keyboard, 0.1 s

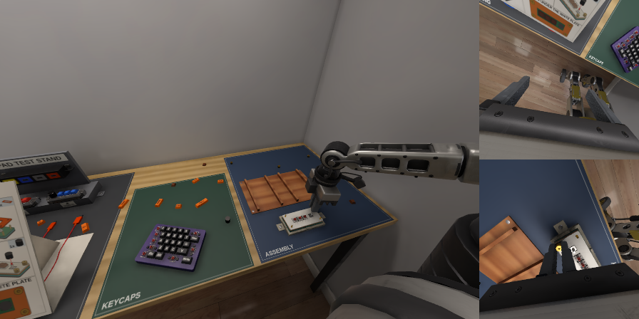R 252 444 348, 0 100 0, -6 0 -100, 11. L -398 222 -13, 0 100 0, 88 0 48, 110. Base. Head -29 36. Camera 1302, 0 58 81, 100 0 0

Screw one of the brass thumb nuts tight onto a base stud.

R> e1 z15
